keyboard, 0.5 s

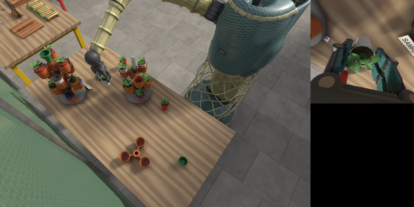R -352 995 790, 4 99 16, -97 0 25, 53. Base. Camera 1129, 0 86 50, 100 0 0

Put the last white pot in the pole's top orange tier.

> d20 r47 s39 x1
